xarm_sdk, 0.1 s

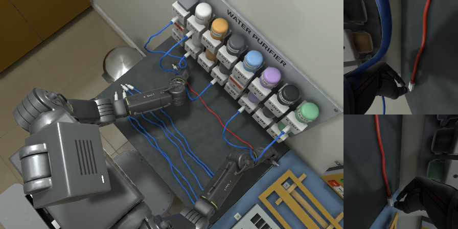R 575 -337 36, 19 -72 -67, 97 25 1, 0, tips 13 31 105, 14 47 106, 6 36 63, -8 34 55, -18 33 50. L 560 204 37, 8 74 -67, -100 9 -1, 0, tips 13 -32 104, 14 -47 105, 6 -37 63, -9 -34 56, -18 -33 50. Base. Camera 183 -177 1286, 17 19 -97, 74 -67 0
right.set_servo_cartesian([575.2, -336.8, 36.1, 179.5, 48.2, 103.9])
right.set_gripper_position(0)
right.move_thumb(12.7, 31.5, 104.7)
right.move_index(13.7, 47.1, 105.8)
right.move_middle(5.6, 36.3, 62.8)
right.move_ring(-8.2, 33.9, 55.4)
right.move_little(-18.1, 32.8, 50.1)
left.set_servo_cartesian([560.3, 203.9, 36.8, -179.2, 48.3, -94.9])
left.set_gripper_position(0)
left.move_thumb(12.9, -31.8, 104.2)
left.move_index(13.9, -46.6, 105.4)
left.move_middle(5.5, -36.9, 62.5)
left.move_ring(-8.7, -33.6, 55.9)
left.move_little(-18.1, -33.0, 50.4)
base.move(0.0, 0.0, 0.0)

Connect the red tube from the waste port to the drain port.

right.set_servo_cartesian([579.9, -336.6, 36.7, 179.8, 48.1, 104.1])
right.set_gripper_position(4)
right.move_thumb(12.8, 31.9, 105.2)
right.move_index(13.6, 47.4, 105.2)
right.move_middle(5.6, 36.3, 63.0)
right.move_ring(-8.0, 33.9, 56.1)
right.move_little(-17.8, 33.4, 49.9)
left.set_servo_cartesian([565.1, 204.7, 36.6, -180.0, 48.0, -95.2])
left.move_thumb(13.0, -31.6, 104.3)
left.move_index(13.9, -46.5, 105.4)
left.move_middle(5.5, -36.8, 63.0)
left.move_ring(-8.7, -33.6, 56.2)
left.move_little(-17.2, -33.0, 49.5)
base.move(0.1, 0.0, 0.0)
